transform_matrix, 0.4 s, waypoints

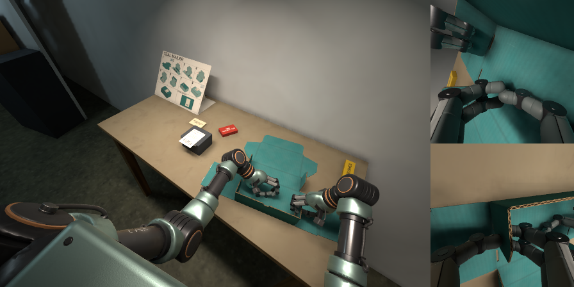R 520 -113 42, 4 36 -93, 0 93 36, 0, tips 0 -9 124, 12 7 130, -12 7 133. L 560 -18 22, 9 -76 -64, -37 58 -73, 0, tips 0 4 128, 12 -4 131, -12 -4 130. Base. Camera 120 35 693, 63 31 -71, 43 -90 0
right matrix: -0.999 0.003 0.035 0.520 0.015 0.933 0.359 -0.113 -0.032 0.359 -0.933 0.042; gripper: 0.000; thumb: 0.000 -0.009 0.124; index: 0.012 0.007 0.130; middle: -0.012 0.007 0.133
left matrix: -0.926 -0.367 0.091 0.560 -0.303 0.576 -0.759 -0.018 0.227 -0.730 -0.645 0.022; gripper: 0.000; thumb: 0.000 0.004 0.128; index: 0.012 -0.004 0.131; middle: -0.012 -0.004 0.130
base: 0.000 0.000 0.000

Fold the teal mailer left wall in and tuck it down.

right matrix: -0.999 -0.003 0.050 0.508 0.017 0.923 0.384 -0.111 -0.047 0.385 -0.922 0.049; thumb: 0.000 -0.003 0.127; index: 0.012 -0.005 0.124; middle: -0.012 -0.009 0.118
left matrix: -0.926 -0.367 0.089 0.555 -0.290 0.542 -0.789 -0.019 0.241 -0.756 -0.609 0.007; thumb: 0.000 0.005 0.128; index: 0.012 -0.003 0.130; middle: -0.012 -0.003 0.129
